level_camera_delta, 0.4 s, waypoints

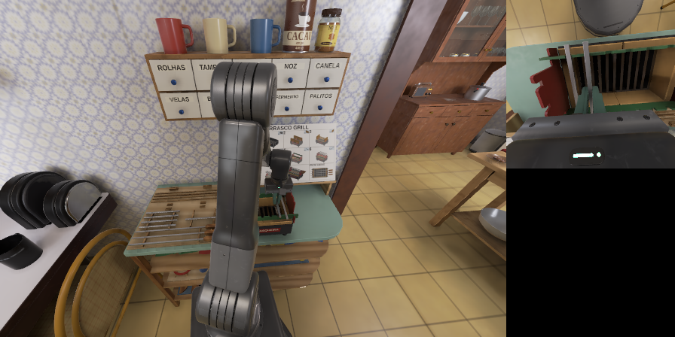R 104 587 525, 0 100 0, -100 0 -8, 7. Base. Camera 749, 0 61 79, 100 0 0

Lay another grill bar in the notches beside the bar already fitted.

R498501501500500500493 B500500500
